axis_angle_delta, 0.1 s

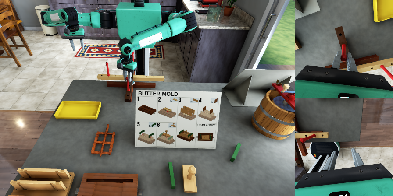R 404 -385 284, 0 0 -100, 15 -99 0, 46. L 588 -52 179, 0 0 -100, -45 -89 0, 18. Base. Camera 1465 60 787, -76 1 -65, -1 100 2

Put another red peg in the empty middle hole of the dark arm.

right position: 0.0 0.0 0.0
left position: 0.0 0.0 -0.1; rotation: -0.66 -0.75 -0.06 0.1; gripper: 3.7
base: 0.0 0.0 0.0
